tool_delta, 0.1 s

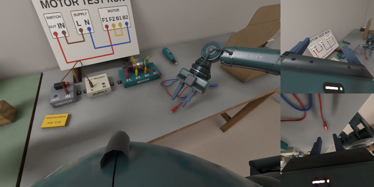R 158 388 302, -44 81 -38, 67 2 -74, 37. L -301 -12 205, 36 7 93, 83 43 -35, 110. Base. Head -9 49. Camera 447, 0 75 66, 100 0 0

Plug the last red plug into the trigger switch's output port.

R513501519499500501491 L500500500 B500500500
